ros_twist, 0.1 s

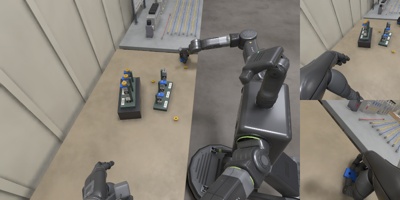R 523 -518 -4, 10 9 -99, 63 -77 0, 10, tips 18 29 106, 18 64 108, 7 44 66, -10 41 59, -21 40 53. L 436 483 335, -22 -37 -91, -87 50 0, 96, tips 15 12 123, 21 -106 124, 4 -106 125, -13 -107 122, -28 -104 102. Base. Camera 258 557 871, 31 -56 -77, -91 -40 -8

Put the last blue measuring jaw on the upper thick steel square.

right_twist: {linear: {x: 0.003, y: 0.042, z: 0.083}, angular: {x: 0.00, y: 0.03, z: -0.19}}
right_gripper: {position: 0.000}
right_thumb: {thumb_x: 0.000, thumb_y: 0.000, thumb_z: 0.000}
right_index: {index_x: 0.000, index_y: 0.000, index_z: 0.000}
right_middle: {middle_x: 0.000, middle_y: 0.000, middle_z: -0.010}
right_ring: {ring_x: 0.000, ring_y: 0.000, ring_z: 0.000}
right_little: {little_x: -0.004, little_y: 0.010, little_z: -0.013}
left_twist: {linear: {x: 0.003, y: -0.004, z: 0.000}, angular: {x: 0.00, y: 0.00, z: 0.00}}
left_gripper: {position: 0.096}
left_thumb: {thumb_x: 0.000, thumb_y: 0.000, thumb_z: 0.000}
left_index: {index_x: 0.000, index_y: 0.000, index_z: 0.000}
left_middle: {middle_x: 0.000, middle_y: 0.000, middle_z: 0.000}
left_ring: {ring_x: 0.000, ring_y: 0.000, ring_z: 0.000}
left_little: {little_x: 0.000, little_y: 0.000, little_z: 0.000}
cmd_vel: {linear: {x: 0.000, y: 0.000}, angular: {z: 0.00}}
